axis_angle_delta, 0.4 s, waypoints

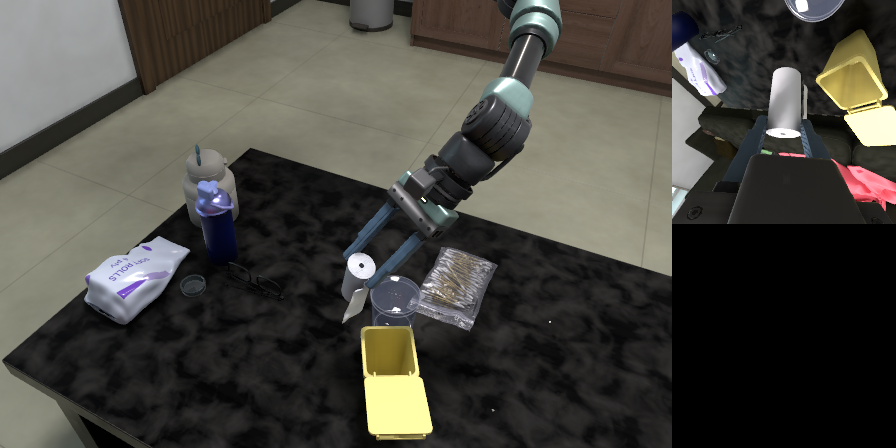R 532 -172 222, -2 -64 -77, 90 33 -29, 40. Camera 1000 -361 735, -72 23 -66, 30 95 0

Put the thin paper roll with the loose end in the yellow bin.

position: 6.1 2.1 -0.3; rotation: 0.16 -0.93 -0.33 17.8; gripper: 3.7
